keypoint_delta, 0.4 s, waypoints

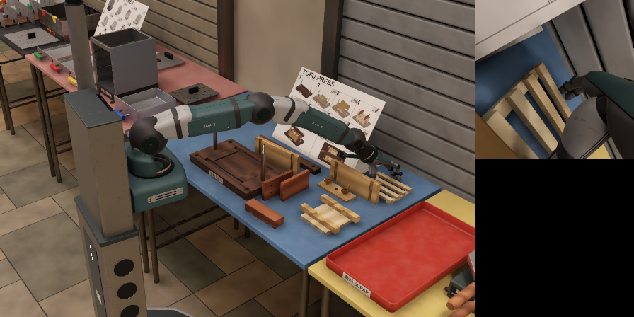R 502 1129 1727, 23 94 -27, 78 -2 63, 96, tips 15 -22 117, 21 116 118, 4 116 119. Base. Camera 1965, 0 51 86, 100 1 0

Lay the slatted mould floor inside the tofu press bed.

R500504501499499499501499497t500504503i500495503m500496503 B500500500
